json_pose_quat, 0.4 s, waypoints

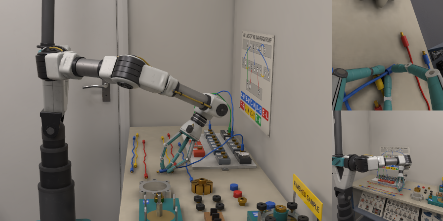R 479 -361 17, -57 -16 -81, -58 77 26, 14, tips 0 -13 199, 13 8 200, -11 6 200. Base. Camera 351 -1933 583, 8 97 -21, 100 -8 0
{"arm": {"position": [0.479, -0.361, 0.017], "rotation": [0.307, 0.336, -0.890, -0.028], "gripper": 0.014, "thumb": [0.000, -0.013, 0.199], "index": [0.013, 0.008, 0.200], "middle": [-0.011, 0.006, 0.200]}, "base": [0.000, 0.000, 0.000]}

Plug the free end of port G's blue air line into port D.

{"arm": {"gripper": 0.000, "thumb": [0.000, -0.011, 0.199], "index": [0.010, 0.005, 0.199], "middle": [-0.005, 0.003, 0.199]}}
